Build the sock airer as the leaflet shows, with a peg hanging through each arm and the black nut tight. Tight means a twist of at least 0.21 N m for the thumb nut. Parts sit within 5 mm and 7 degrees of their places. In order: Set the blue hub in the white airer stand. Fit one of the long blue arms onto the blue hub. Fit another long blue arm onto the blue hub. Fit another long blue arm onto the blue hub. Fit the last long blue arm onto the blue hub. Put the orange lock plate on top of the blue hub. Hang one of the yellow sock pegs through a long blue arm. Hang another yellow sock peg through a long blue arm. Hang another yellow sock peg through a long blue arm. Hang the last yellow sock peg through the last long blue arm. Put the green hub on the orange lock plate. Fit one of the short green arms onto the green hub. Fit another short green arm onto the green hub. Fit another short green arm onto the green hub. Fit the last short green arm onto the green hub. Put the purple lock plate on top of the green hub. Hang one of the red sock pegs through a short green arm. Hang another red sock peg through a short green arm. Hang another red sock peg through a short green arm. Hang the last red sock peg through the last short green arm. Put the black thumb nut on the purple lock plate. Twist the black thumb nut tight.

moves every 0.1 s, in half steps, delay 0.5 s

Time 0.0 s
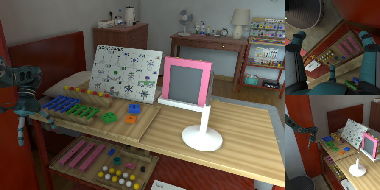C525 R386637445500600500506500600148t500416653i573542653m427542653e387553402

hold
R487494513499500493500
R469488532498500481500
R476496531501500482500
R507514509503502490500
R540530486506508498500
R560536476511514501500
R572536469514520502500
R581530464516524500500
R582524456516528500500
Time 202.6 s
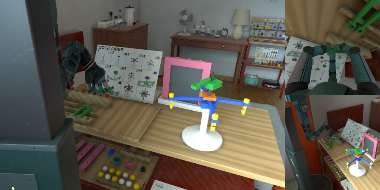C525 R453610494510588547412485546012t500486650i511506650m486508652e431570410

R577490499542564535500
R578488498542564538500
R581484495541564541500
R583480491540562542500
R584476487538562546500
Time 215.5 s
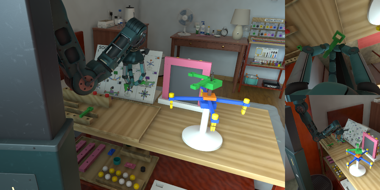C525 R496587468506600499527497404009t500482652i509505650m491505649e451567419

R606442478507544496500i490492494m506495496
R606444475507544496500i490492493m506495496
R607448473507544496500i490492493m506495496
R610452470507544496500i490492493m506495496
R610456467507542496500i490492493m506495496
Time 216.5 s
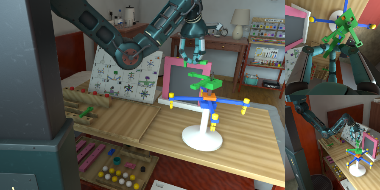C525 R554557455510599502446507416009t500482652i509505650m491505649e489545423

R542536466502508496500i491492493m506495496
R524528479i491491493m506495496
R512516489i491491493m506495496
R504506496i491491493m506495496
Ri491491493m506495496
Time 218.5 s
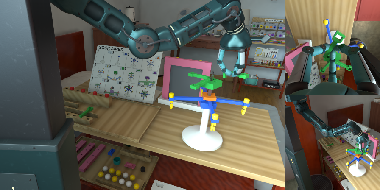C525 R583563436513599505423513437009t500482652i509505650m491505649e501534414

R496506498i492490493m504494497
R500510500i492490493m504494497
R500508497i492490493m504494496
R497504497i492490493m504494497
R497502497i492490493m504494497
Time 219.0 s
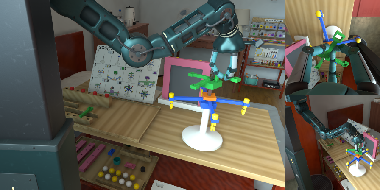C525 R576565433510599507422512438009t500482652i509505650m491505649e497539411

R497502497t500514493i492490493m504494497
Ri492490493m504494497
R500502500i492490493m504494497
R501506501i492490493m504494497
R500510503i492490493m504494497
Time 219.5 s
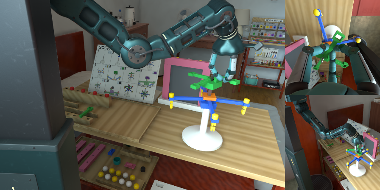C525 R575567432509599507422511438010t500482652i509505650m491505649e497540411

Ri492490493m504494497
Ri492490493m504494497
R500500500i492490493m504494497
Ri492490493m504494497
R500502500i492490493m503494497
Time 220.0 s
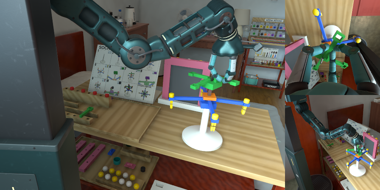C525 R575568432509599507422511438009t500482652i509505650m491505649e496540411

R500506500i492490493m503494497
R500512500i492490493m503494497
R500512500i492490493m503494497
R499510499i492490493m503494497
Ri492489493m503494497
Ri492489493m503494498
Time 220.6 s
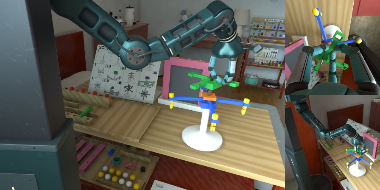C525 R575569432509599507422511438010t500482652i509505650m491505649e496541411

Ri492489493m503494498
Ri492489493m503494498
Rt500511495i494493495m502496498
Rt500504498i498497498m501499499
Rt500499500i501500500m499500500
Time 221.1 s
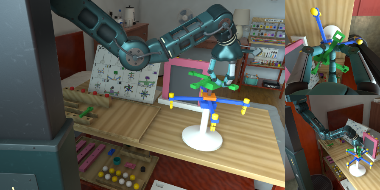C525 R575571432509599507422511438009t500482652i509505650m491505649e495542411

Rt500499500i501501500m499501500
Rt500499500i502501500m498501500
Rt500498500i502501500m497502500
Rt500497499i504502500m496502500
Rt500497499
Rt500499500i505503501m496502502
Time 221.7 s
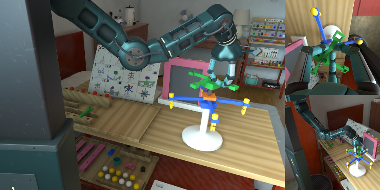C525 R575571432509599507422511438011t500480652i510506650m490505649e495542410

Ri505503502m495503503
R500496500i505503502m495503503
R500482500m496502501
R496464501m497502501
R477444504500498500500
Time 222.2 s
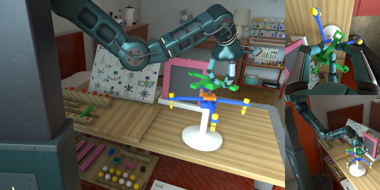C525 R575571432509599507422511438021t500476652i514508650m486508649e495542411

R451436508500494500500
R423452512499490501500
R401478518499486501500
R391500522498482504500
R389514523498478504500
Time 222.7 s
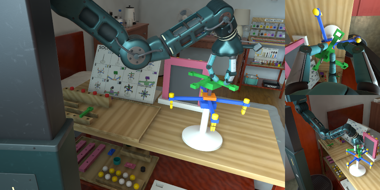C525 R574566432509599507422511438029t500477652i520511652m480511652e496541411

R392524523498476504500
R394532525497476505500
R398536526496476504500
R398538529497476503500
R398540529498476504500
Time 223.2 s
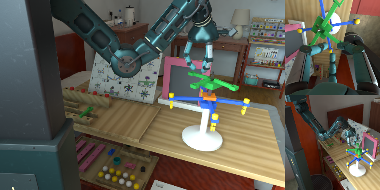C525 R554558436508599507429511430030t500477652i520511652m480512652e489548412

R399544528498478504500
R402546528497478503500
R405548528497478503500
R407548531497476503500
R409552533497476503500
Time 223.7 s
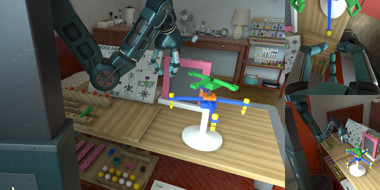C525 R523567444505600506448508415030t500477652i520511652m480512652e472560414

R409554533497478503500
R409554533499478501500
R412556533499478501500
R412558533499478501500
R413560534499478501500
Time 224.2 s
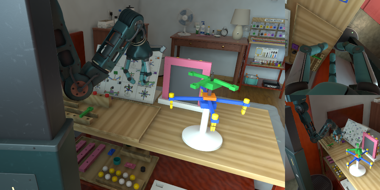C525 R500578451502600504465505407030t500477652i520511652m480512652e450568412

R416560534499478501500
R417562536500478500500
R417562536501478501500
R418564537501478501500
R420564539501480501500
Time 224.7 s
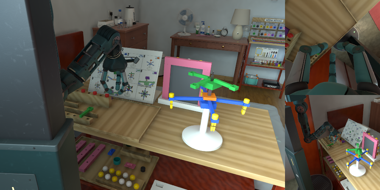C525 R473595460501600501487501401030t500477652i520511652m480512652e431571403

R424562538501484501500
R431558534501490501500
R446548529501494501500
R460536522501496501500
R475522514
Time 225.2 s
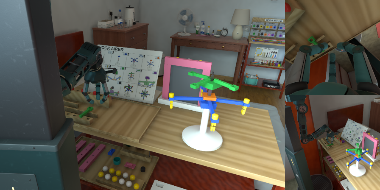C525 R450612470501600500508500400030t500477652i520511652m480512652e427570394

R485512508
R494504505
hold
R500500500
hold
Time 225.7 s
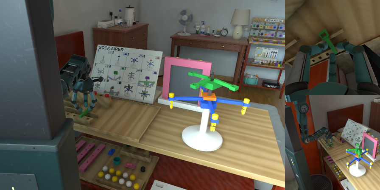C525 R436625478501600500515500401030t500477652i520511652m480512652e430570394

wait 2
R499514501t500505500i497498500m504498500
R499528501
R500528503t500505500i496498500m504498500
R499518501t500505500i496498500m504497500
R500508500i496498500m504498500
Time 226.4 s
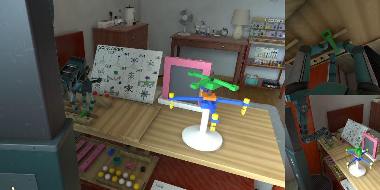C525 R434626478500600500515500401030t500477652i520511652m480512652e431570395

Rt500501499i497498498m503498498
Rt500506497i491495495m508495495
R500504497t500511494i486492491m513492491
R500492497i485491492m514492492
R500476497
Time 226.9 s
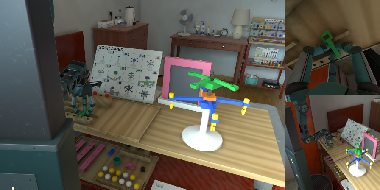C525 R434630479500600501515501401018t500484652i516509652m485509653e431570395

R507454496m510494494
R519438494499500501500
R543430491499502501500
R567428489499504499500
R582430487499506499500
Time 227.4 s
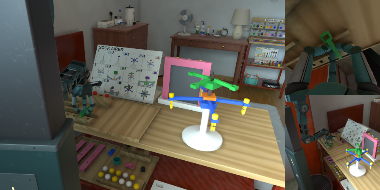C525 R434629479500600500515500401011t500488650i515509652m490506649e431570395

R586434485499508499500
R587438487499510499500
R589440488499510499500
R590440490499510496500
R593442490499512496500
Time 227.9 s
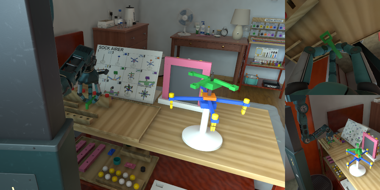C525 R445612476500600500513500401010t500488650i516509652m491505649e430570396

R593444490499512499500
R594446492499512499500
R593446493499512496500
R594446494499512496500
R594448494499512496500
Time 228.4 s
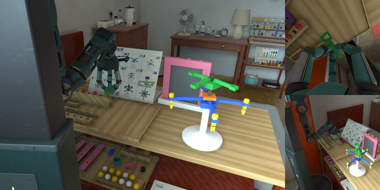C525 R466597473501600500505500400010t500489650i516509652m491505649e434570407

R595450496500512497500
R597450497499512499500
R598452499497512497500
R598454499499512496500
R598456499502512496500
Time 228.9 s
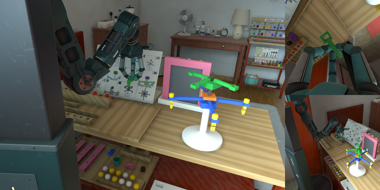C525 R494581471504600499493500400010t500489649i516509652m491505649e450567420

R598458499502512496500
R599462498499514496500
R602466498499514496500
R604470497499514496500
R605478492500512497500
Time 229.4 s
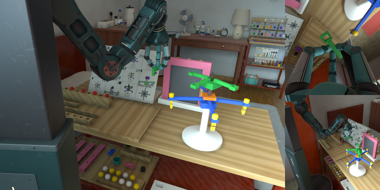C525 R520568470505600498482499402010t500489649i516509652m491505649e471557428

R606488487502512496500
R596502479502510496500
R585514473500508494500
R566520471
R546522473500502497500
